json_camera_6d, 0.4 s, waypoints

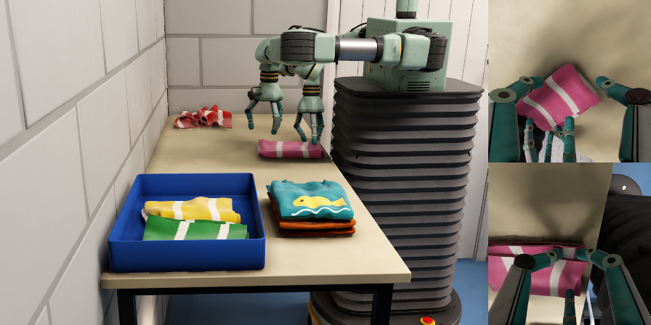R 233 -86 1767, 0 99 17, 89 8 -46, 65, tips 0 -20 147, 17 10 146, -71 41 147. L 77 -119 1649, -2 95 31, -98 -7 16, 89, tips 0 53 147, 45 -26 146, -45 -26 147. Base. Camera 506, 1 -95 -31
{"right": {"position": [0.233, -0.086, 1.767], "rotation": [0.463, -0.149, 0.874, 0.887, 0.076, -0.456], "gripper": 0.065, "thumb": [0.000, -0.020, 0.147], "index": [0.017, 0.010, 0.146], "middle": [-0.071, 0.041, 0.147]}, "left": {"position": [0.077, -0.119, 1.649], "rotation": [-0.172, 0.299, -0.939, -0.985, -0.070, 0.158], "gripper": 0.089, "thumb": [0.000, 0.053, 0.147], "index": [0.045, -0.026, 0.146], "middle": [-0.045, -0.026, 0.147]}, "base": [0.000, 0.000, 0.000]}

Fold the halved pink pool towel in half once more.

{"right": {"position": [0.233, -0.072, 1.772], "rotation": [0.455, -0.147, 0.878, 0.890, 0.074, -0.449], "gripper": 0.065, "thumb": [0.000, -0.020, 0.147], "index": [0.018, 0.010, 0.146], "middle": [-0.071, 0.041, 0.146]}, "left": {"position": [0.077, -0.119, 1.649], "rotation": [-0.172, 0.299, -0.939, -0.985, -0.070, 0.158], "gripper": 0.090, "thumb": [0.000, 0.053, 0.146], "index": [0.046, -0.026, 0.146], "middle": [-0.046, -0.027, 0.146]}, "base": [0.000, 0.000, 0.000]}
